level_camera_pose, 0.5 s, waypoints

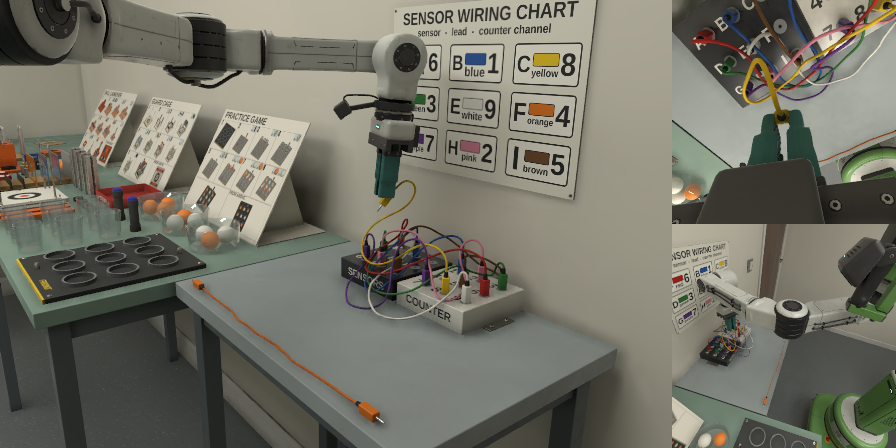R 85 231 1001, -9 100 -2, 25 0 -97, 11. Base. Camera 418, 0 28 96, 100 0 0
R521558500491600498525500403011 B500500500

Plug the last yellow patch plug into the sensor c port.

R543555500519598508537500407000
